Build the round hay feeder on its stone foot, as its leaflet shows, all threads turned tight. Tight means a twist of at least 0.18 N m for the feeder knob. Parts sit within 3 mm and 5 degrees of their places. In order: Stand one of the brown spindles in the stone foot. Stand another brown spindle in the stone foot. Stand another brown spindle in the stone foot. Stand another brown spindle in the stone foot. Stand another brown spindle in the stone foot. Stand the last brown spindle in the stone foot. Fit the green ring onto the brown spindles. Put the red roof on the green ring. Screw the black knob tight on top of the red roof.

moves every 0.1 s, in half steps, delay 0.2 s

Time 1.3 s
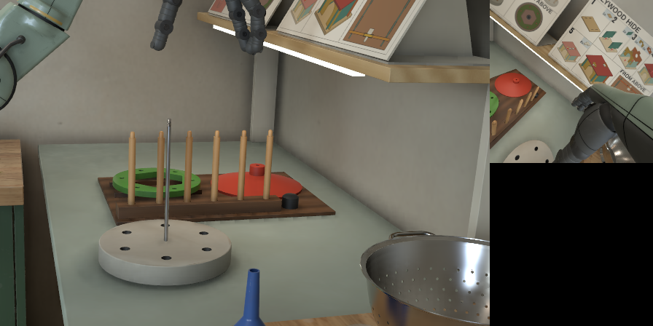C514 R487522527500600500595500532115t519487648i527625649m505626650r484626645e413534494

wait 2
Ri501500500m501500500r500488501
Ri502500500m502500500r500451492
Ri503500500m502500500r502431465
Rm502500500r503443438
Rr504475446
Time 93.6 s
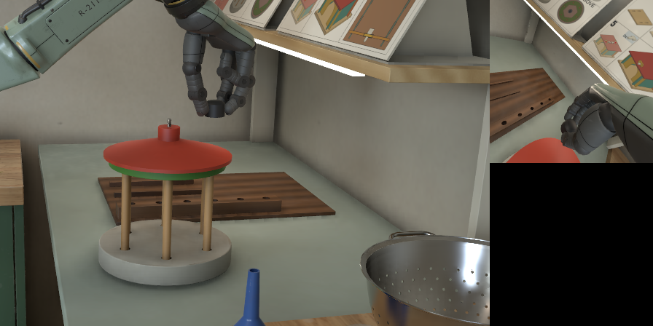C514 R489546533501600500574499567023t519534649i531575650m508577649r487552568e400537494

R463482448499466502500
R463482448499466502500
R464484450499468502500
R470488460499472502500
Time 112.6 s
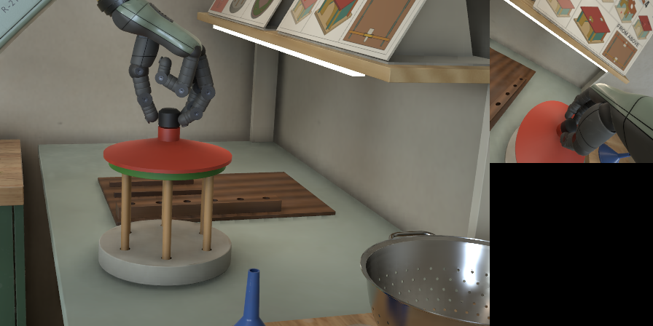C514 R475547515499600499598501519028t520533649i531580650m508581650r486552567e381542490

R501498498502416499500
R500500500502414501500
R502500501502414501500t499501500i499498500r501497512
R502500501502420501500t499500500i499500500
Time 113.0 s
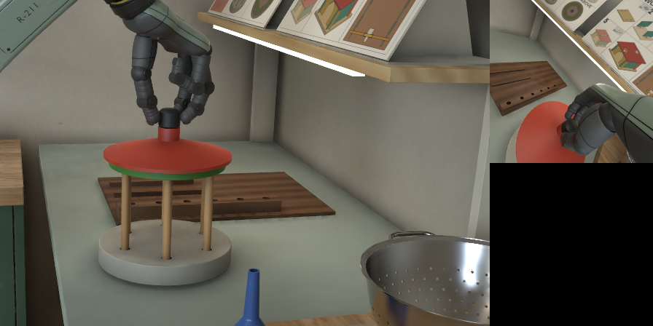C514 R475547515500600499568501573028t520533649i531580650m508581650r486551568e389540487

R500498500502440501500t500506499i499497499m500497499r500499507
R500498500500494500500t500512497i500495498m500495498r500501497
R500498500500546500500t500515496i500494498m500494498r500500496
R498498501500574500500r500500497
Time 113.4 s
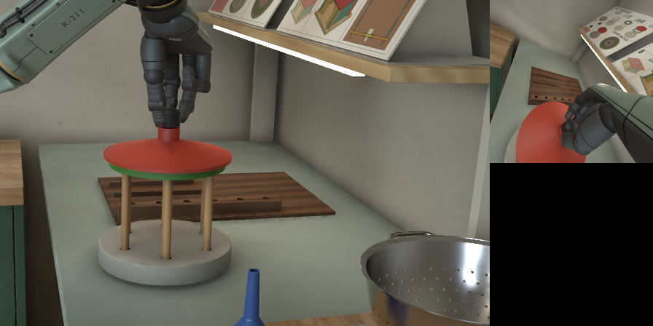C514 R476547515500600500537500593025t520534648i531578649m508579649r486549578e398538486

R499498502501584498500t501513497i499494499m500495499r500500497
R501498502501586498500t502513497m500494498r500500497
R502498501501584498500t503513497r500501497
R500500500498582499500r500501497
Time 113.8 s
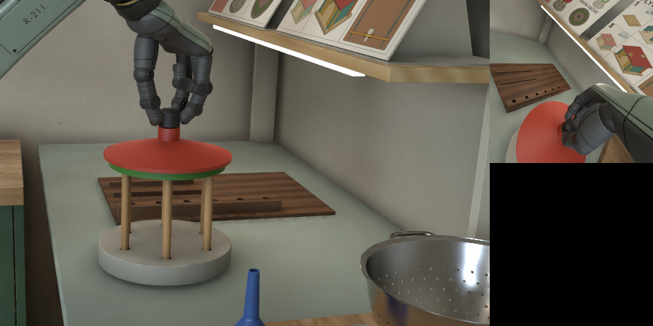C514 R475547515499600500583500555024t519535648i531577649m508579649r487549573e385541488

R500500500498580499500
R500498500499580498500r500501497
R500500500500582500500
R501500498500584500500
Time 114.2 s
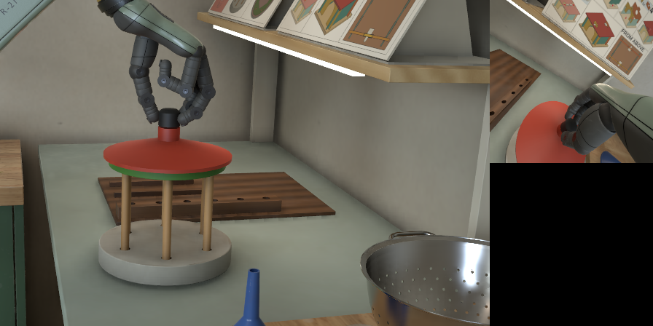C514 R475547515500600500600500497024t520536648i531578650m508579649r487550570e380542491

R501498498498580499500t501507498i499496499m500497499
R501498498498574499500t500501500i500499500m500499500r500500501
R501498498500544500500t499500500i500501500m500501500
R501498498499488502500t499500500m500501500
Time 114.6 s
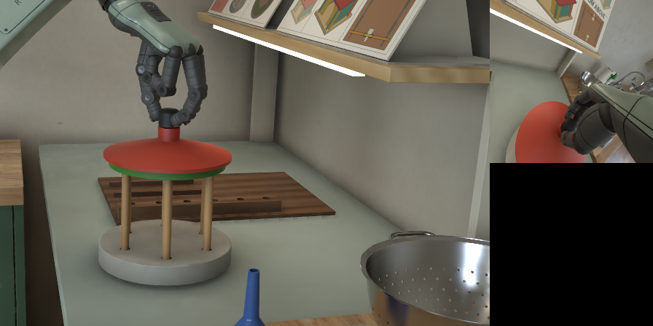C514 R476547515501600500580500440025t520535648i531578650m508579649r486551569e386540498

R499500498499444502500t500500499i500501500m500501500
R499500498500424500500t500499500i500501500m500501500
R499500498501416498500
R500500500501414498500m500499500
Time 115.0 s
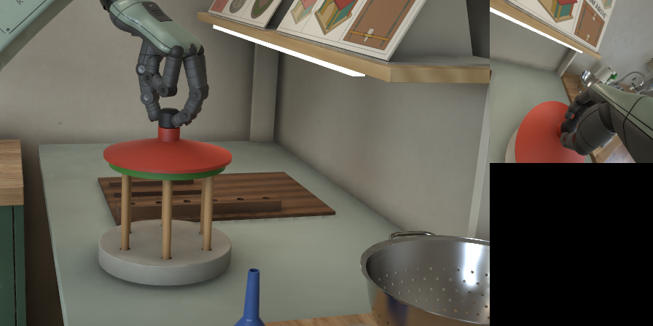C514 R475547515499600500594500466028t520533648i531580650m508580649r486551569e383541494

R499500502500416500500m500499500
R502498501502418501500
R500498500502418499500
R500498500502418499500
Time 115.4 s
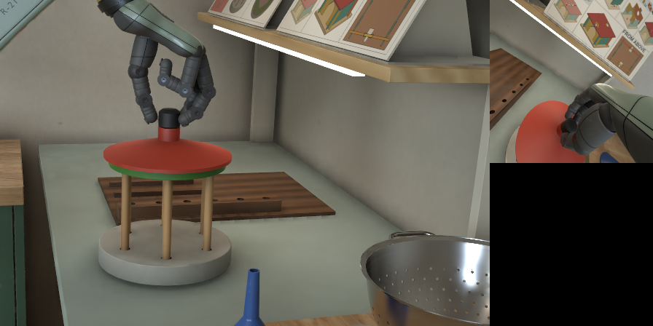C514 R475547515499600499596501528029t520532649i531580650m508580650r486551569e381542490

R500500500502416501500
R500500500502414501500m500501500r500498506
R501500498502418501500t500504500i499496500r500498510
R502498499500428500500t500504499i499499500m500499500
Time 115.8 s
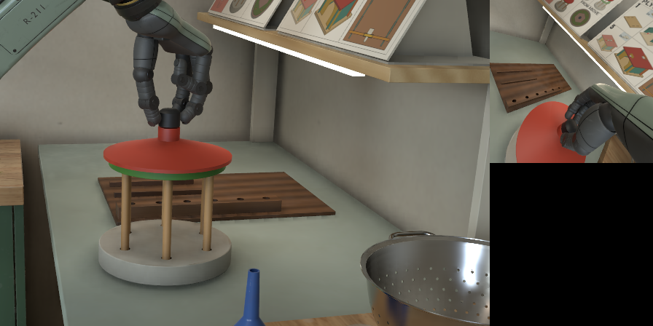C514 R475547515500600500560500580029t520532649i531580650m508580650r487550571e391540487

R502498501500474500500t500509498i499497499m500495499r500500502
R500498500502530501500t500514496i499495498m500493498r500500496
R498500501502566501500t500515496r500500496
R499498504500582500500i499494499m500494498r500500497
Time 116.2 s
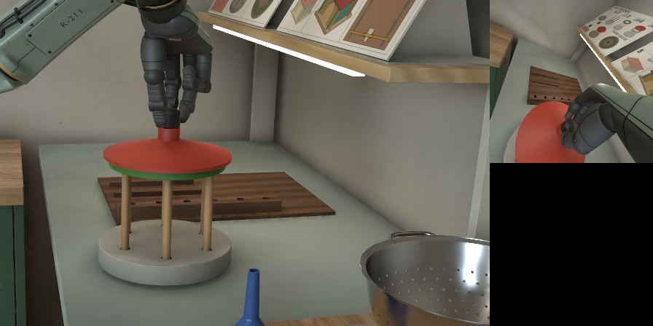C514 R476547515500600500544500590024t520535648i530578649m508579649r487549577e396538486

R499498502498586499500r500500497
R502498501500584500500t503514497r500501497
R502498501500582500500r500501497
R500498500498582499500r500501497
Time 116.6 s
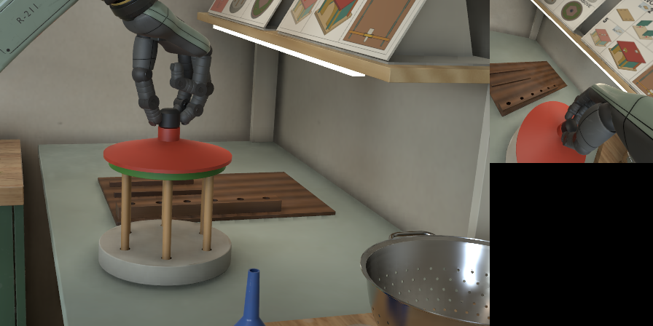C514 R475547515499600500588500548024t519535648i530577650m508579649r487549572e383542488

R500500500498582499500
R500500500499582498500r500501497
R500500500498582499500
R500498500500582500500t501510497i499495498m500495498r500501499
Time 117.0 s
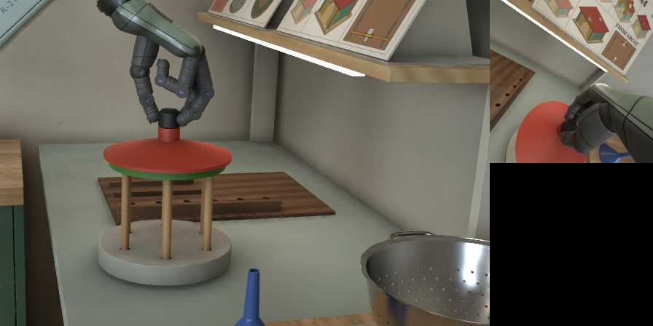C514 R475547515500600500599500487024t521536649i530578650m508579649r486550569e380542492

R501500498500578500500t500503499i500498499m500498499r500500501
R501498498498562499500t500499500i500500501m500501500r500499502
R501498498498510501500i500501500
R499500498499456502500t500499500i500501500m500501500
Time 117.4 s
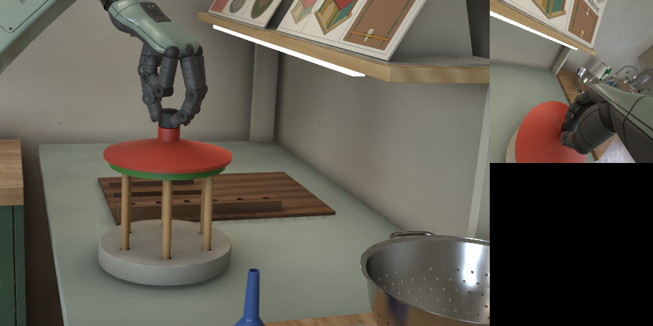C514 R476547515501600500577499436026t521534649i531579650m508579649r487550569e387540499

R499500498502428501500i500501500m500501500
R499498498500418500500t500499500i500502500m500502500
R500500500500416500500m500501500
R501500502502416499500m500499500
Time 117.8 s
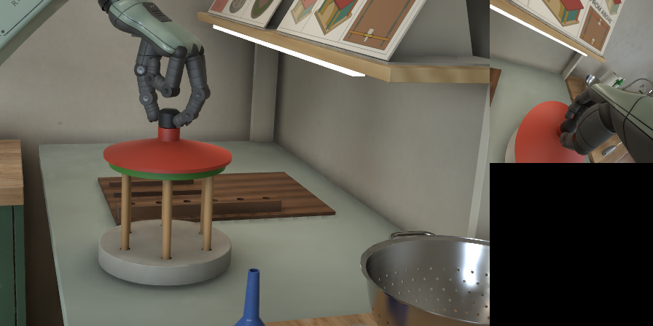C514 R475547515499600499597500476029t521533649i531581650m508581649r487550570e382542493

R499500502502418499500t500499500m500499500r500500501
R500498500501418498500t499499500r500499505
R501498498502418499500r500499506
R501498498502416501500
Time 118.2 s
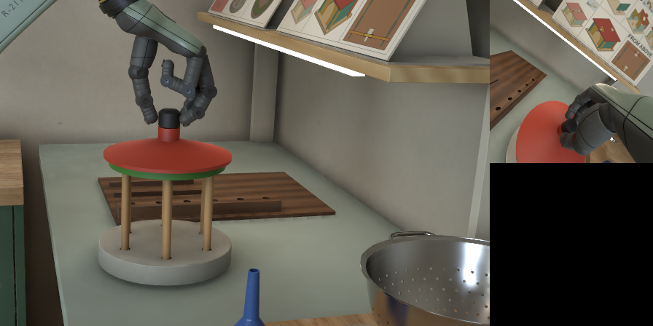C514 R475547515500600499593501537030t521532649i531581650m508581649r487549571e382542489

R500500500502414501500
R502500501502416501500t499503500i500498500m500501500r500500504
R500498500502422501500t499505500i500495500
R500498500502440501500
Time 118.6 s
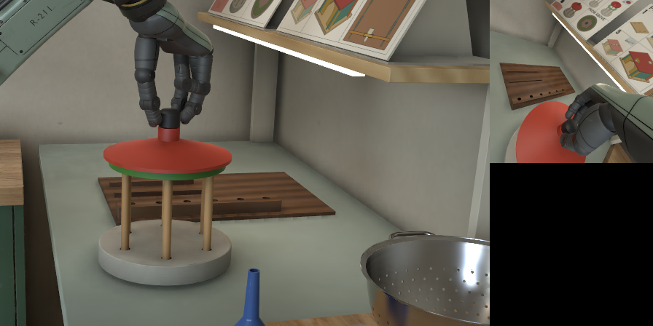C514 R476547515500600500553500585030t520532649i531581650m508581649r487549577e393539486

R500498500500470500500t500502499i500501500m500499500
Rt500506498i500500499m500497499r500500499
R501498502500498500500t500512497i499496499m500495499r500500496
Rt500514496m500494498
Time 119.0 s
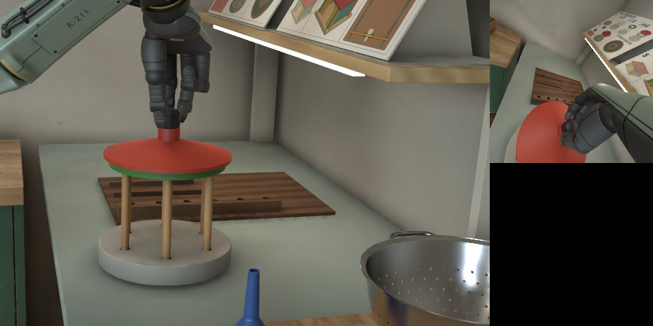C514 R475547515500600500528500596027t520534649i531579650m508581649r487549579e400537486

Rt500514496i499496499r500500497
R502500501500512500500t500515496i500496498r500500497
R501500502500538500500t500514496r500500497
R501498502500562500500r500501497
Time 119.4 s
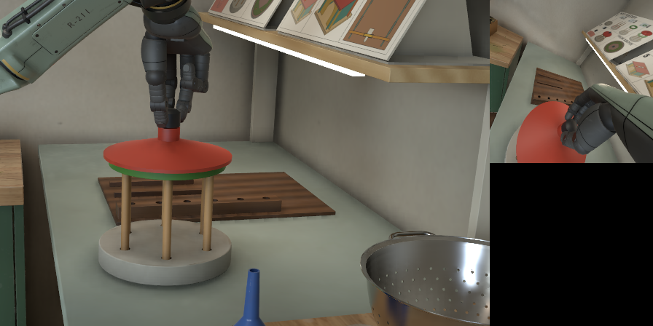C514 R475547515500600500530500595024t520535648i530577649m509579649r487549574e399537486

R501498502500578500500i499496499r500501497
R501498502501586498500
R502498501501586498500r500501497
R502498501501584498500
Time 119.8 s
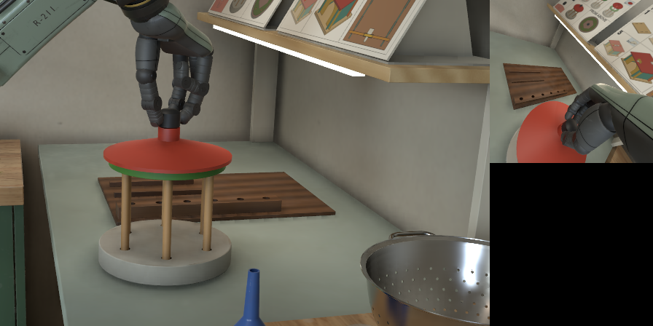C514 R475547515499600500575501566024t520536648i531577649m509580649r487550571e387541488

R502498501499582498500
R502498499498580499500m499494498r500501499
R502498499500580500500
R501498498500582500500
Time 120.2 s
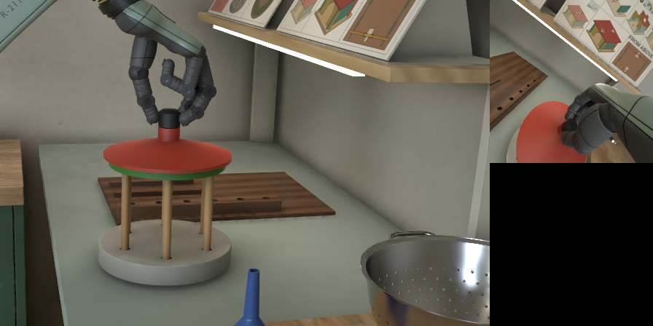C514 R475547515500600500600500509024t520536648i531577649m508580649r486551568e380542490

R501498496498584499500
R501498496498580499500t500506498i500498499m500497499
R499498496498574499500t499500500i500499500m500501500
R499498496499534502500t500499500i500501500
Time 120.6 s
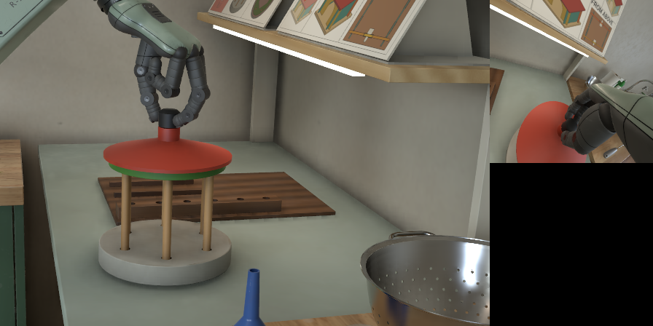C514 R476547516501600501586500450024t520536648i531578649m508580649r486552568e384541496

R499498496499476502500m500501500
R499498496500436500500m500501500
R497500497500420500500t499501500
R498500499500416500500m500499500
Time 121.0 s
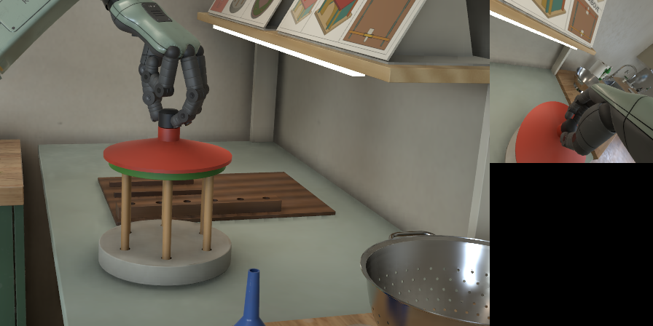C514 R476547515500600500589500455028t521533649i531579649m508581649r486552568e384541496

R500500500500416500500
R502500501500416500500
R500500500502418499500
R500500500502418499500t499501499
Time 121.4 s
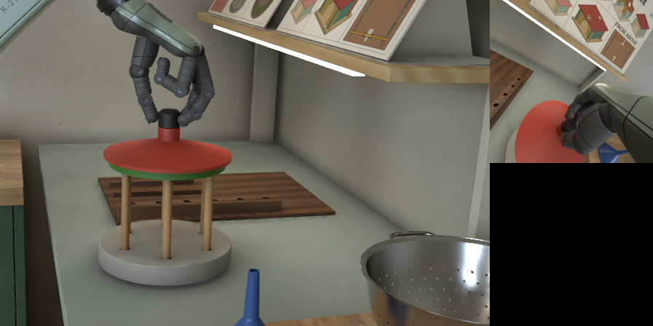C514 R476547515499600499599501516027t520533649i531579649m508580649r486552568e381542490

R501498498502416499500
R501498498502414501500
R502500501502412501500t499499501i500501501m500501501r500497512
R502500501502418501500t500503500m500499500r500497511
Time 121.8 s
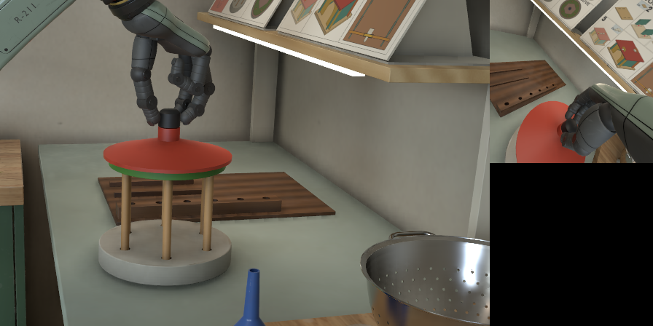C514 R475547515500600500571500571027t520534648i531579649m508580649r486552568e388540487

R500498500502432501500t501509498i499497500m500496499r500499506
R500498500500482500500t501515496i499494498m500493497r500500497
R499498502500538500500m500495498
R499498502500570500500t500514496i499494498m500494498r500500497
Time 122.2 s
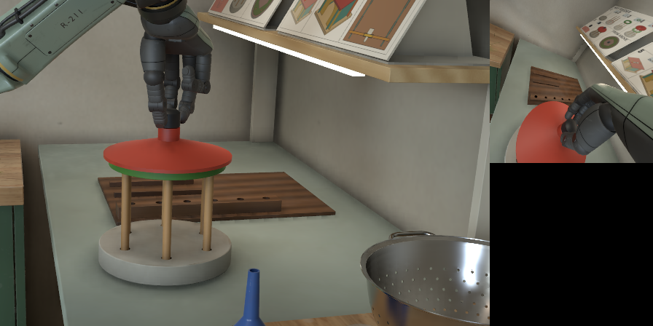C514 R476547515500600500536500593024t521535648i531578650m508579649r487549576e398538486

R499498502501584498500i499495499r500500497
R499498502501586498500r500501497
R500498500501584498500r500501497
R502498501501582498500t501513497r500501497
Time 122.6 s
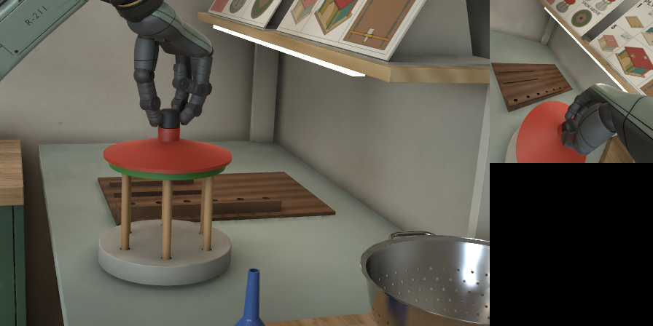C514 R475548515499600500582500558024t520536648i531578649m508579649r487549572e385541488

R500498500498580499500
R500498500498580499500r500501498
R501498498500582500500
R501498498500582500500
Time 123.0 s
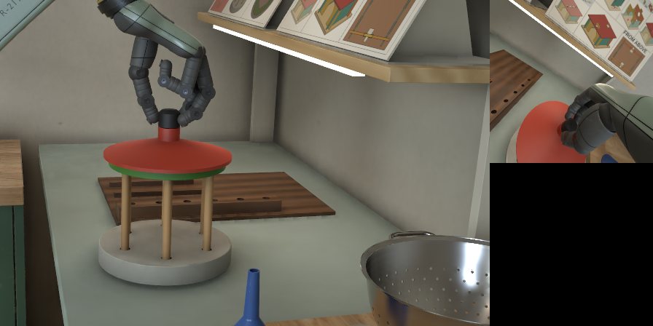C514 R475547515500600500600500500024t520536648i531578649m508579649r487550569e380542491

R501498498498582499500t500508498i499496499m500496499r500501499
R501498498498576499500t500502500i500499500m500499500r500500501
R501498498498554499500t499500500i500501500m500501500r500499501
R499498498499500502500t500499500
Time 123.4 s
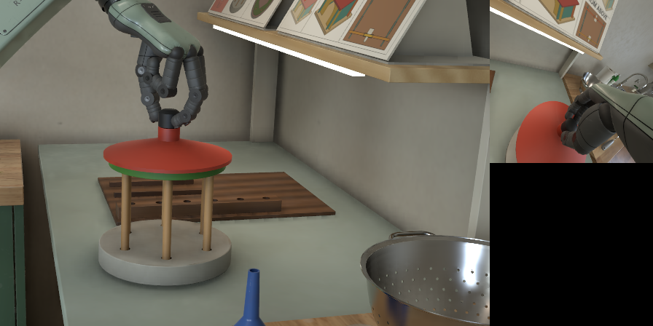C514 R476547515501600500582500443025t520535648i531579650m508579650r487551568e386541497

R499500498499450502500i500501500m500501500
R499500496500424500500i500501500
R499498498500416500500m500501500
R500498500501416498500m500500499
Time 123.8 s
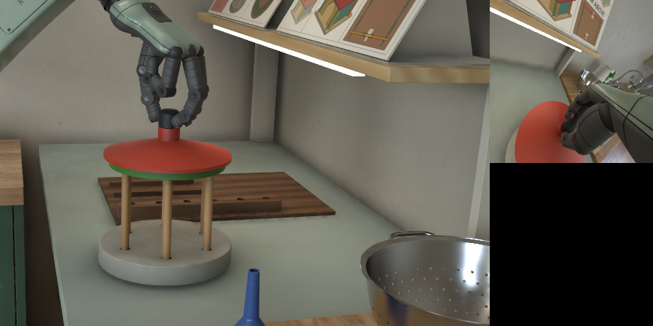C514 R476547515500600500593500464028t520533649i531580650m508580650r487550569e383541494

R502500501502418499500m500499500
R502500501502418501500
R500500500502418501500i500499500
R500500500502418499500
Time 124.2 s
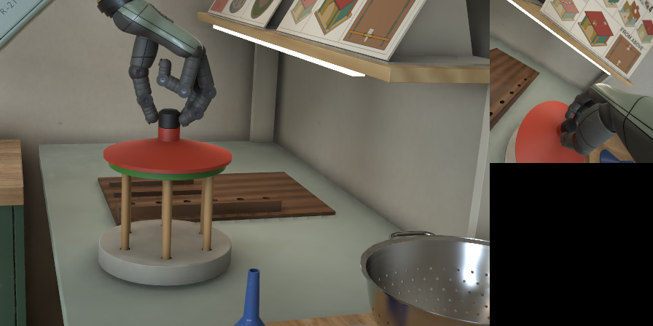C514 R475547515499600499597501525028t520533649i531581650m508580650r487550569e381542490

R500500500502416499500
R500498500500412500500t499500499m500500499
R502498501500416500500t499499500i500497500m500501500r500498511
R502498499502424501500t499502500i500499500m500499500
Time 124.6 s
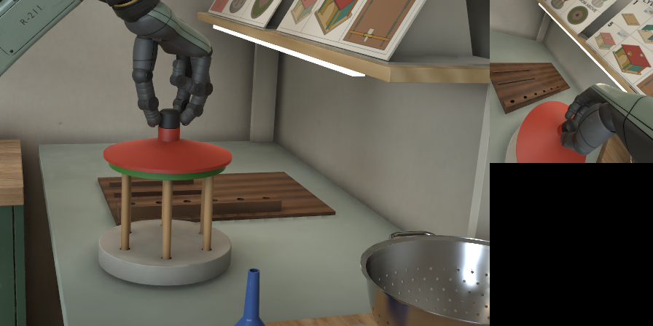C514 R475547515500600499563501578028t520533648i531580650m508580650r487550569e391540487

R501498498502460501500t500508498i499498499m500496499r500500506
R500498500502518501500t501514497i499496499m500494498r500501497
R498500501502560501500t501515496i499494498m500494498
R497498503500580500500r500500497
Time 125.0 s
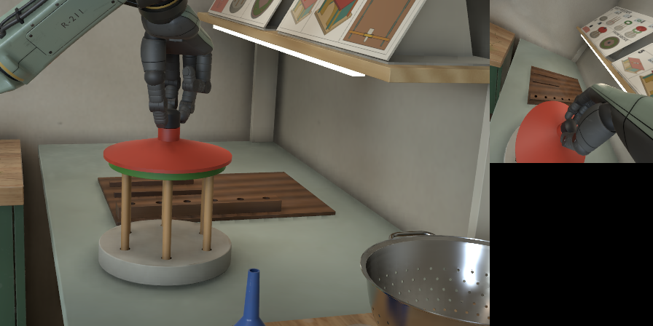C514 R476547515500600500541500591025t520535648i530578649m508579649r487549577e396538486

R499500504500586500500m500494499r500500497
R501500502500584500500i499494499m500493498r500500497
R500498500500582500500r500501497
R500498500498582499500r500501497
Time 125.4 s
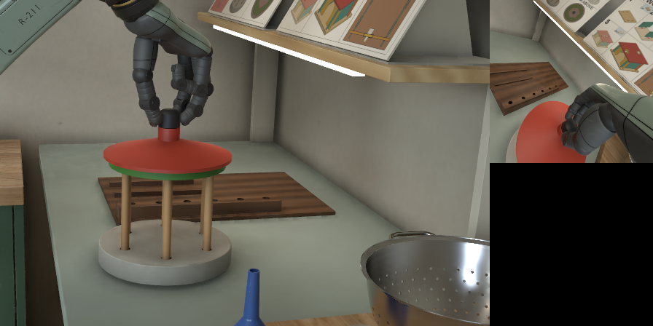C514 R475547515499600500586500550024t519535648i530578649m508579649r487549573e384541488

R499500502498582499500
R500500500499582498500t502513497r500501497
R500500500498582499500
R500500500500584500500t501511497i499495498m499494498
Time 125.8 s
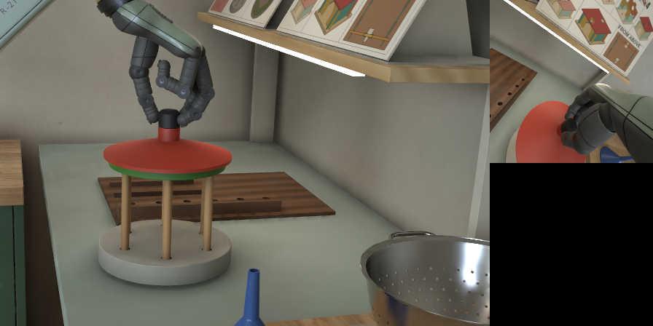C514 R475547515500600500600500490024t520535648i531578650m508579649r487550569e380542492

R500500500500578500500t500504499i500498499m500498499r500500501
R501498498498568501500t499500500i500500501m501500500
R501498498498522501500t500499500i500501500m500501500r500499501
R501500498500466500500m500501500
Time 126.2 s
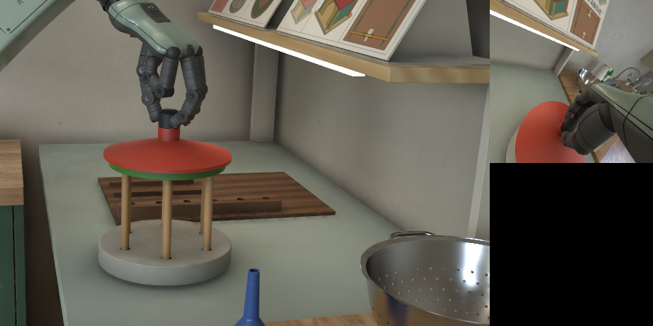C514 R476547515500600500578500437026t520534648i531579650m509579649r487551569e387540498

R499500498500432500500t500500499i500501500m500501500
R499500498500420500500i500501500m500501500
R500500500502416501500
R502500501502416501500
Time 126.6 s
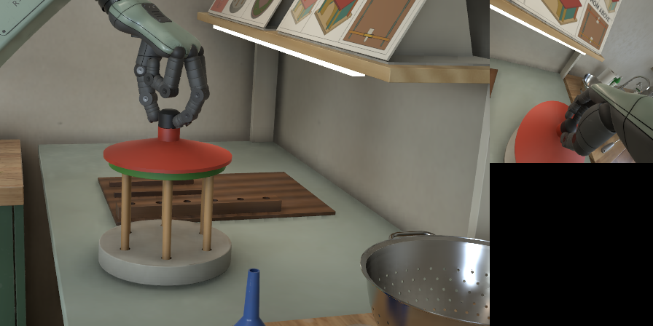C514 R475547515500600499596500472028t520533648i531580650m509581649r487550569e382542493

R500498500501416498500
R500498500502418499500m500499500
R500498500502418499500t500500501
R500498500502416499500
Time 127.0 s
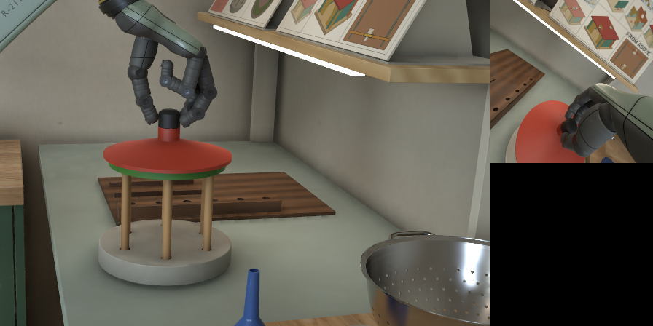C514 R475548515499600499594501534028t520533648i531580650m508581650r487550569e381542489

R500500500502412501500
R502498501502412501500i500499500m500501500r500499510
R502498501502420501500t500504500i500496500
R500498500502436501500t499500500
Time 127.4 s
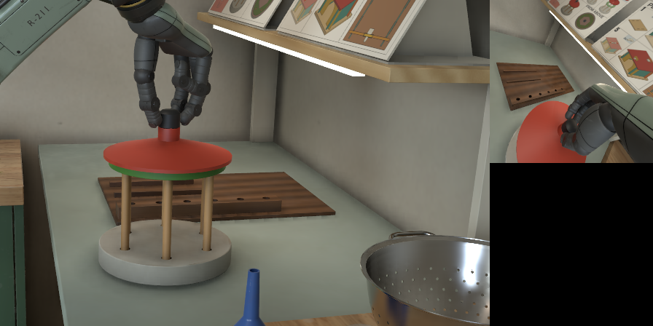C514 R475548515500600500555500584029t520533649i531580650m508581650r487549572e393539486

R501498498500464500500t500501500i500501500m500499500
R502498501500488500500t500506498i500500499m500497499r500500499
Rt501512497i499496499m500494498r500500496
Rt500508498i499498500m500497499
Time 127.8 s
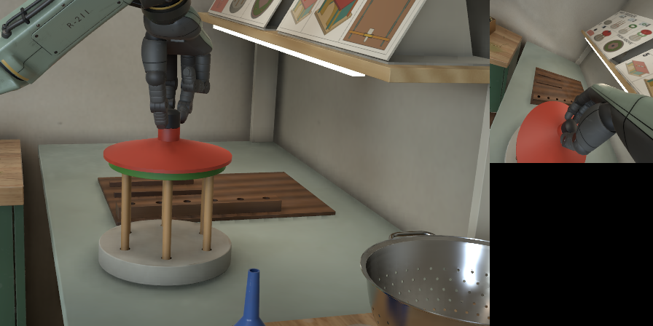C514 R476547515500600500527500596026t520534648i531578649m508580649r487549578e400537486

R499498502500506500500r500500497
R499498502500530500500t500509498i500498499m500497499r500500497
R499500502500558500500t501510498i500497499r500500497
R499498502501576498500t501511497i500496499m499496499r500501497
